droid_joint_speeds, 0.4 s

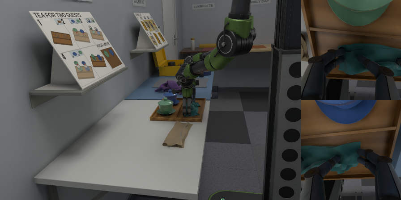R joints 25 -9 79 37 -90 58, 336 -264 26, 0 3 -100, 0 -100 -3, 39, tips 0 -34 145, 12 22 146, -12 22 146. L joints -45 2 67 40 -46 112, 336 -103 25, 0 -1 -100, 0 -100 1, 30, tips 0 23 143, 12 -24 145, -12 -23 145. Torso joints 836. Base. Camera 163 1227 511, 26 -92 -29, -97 -25 -7

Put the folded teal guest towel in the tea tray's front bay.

[0.05, 0.02, -0.02, -0.02, -0.02, -0.04, 0.69, 0.000, -0.013, 0.005, 0.000, 0.028, 0.005, 0.000, 0.028, 0.005, 0.03, -0.03, 0.04, 0.01, -0.02, -0.03, 0.66, 0.000, 0.027, 0.008, 0.000, -0.026, 0.007, 0.000, -0.026, 0.007, 0.000, 0.000, 0.000, 0.000]
